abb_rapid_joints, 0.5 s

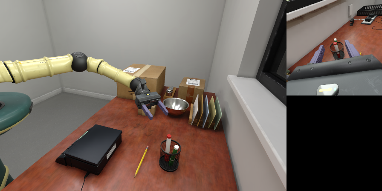R joints -23 84 -62 65 -18 50 108, 690 -241 193, 2 -97 -25, -100 -2 -1, 66. Torso joints 670. Camera 396 -692 527, 40 81 -42, 90 -43 2
MoveAbsJ [-22.8,84.5,-61.6,64.7,-18.0,49.6,108.1], vmax, fine, tool0;
g_MoveTo 66.3;
Set_torso [669.9];

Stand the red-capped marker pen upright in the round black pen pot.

MoveAbsJ [-22.9,84.5,-61.6,64.6,-18.0,49.8,108.0], vmax, fine, tool0;
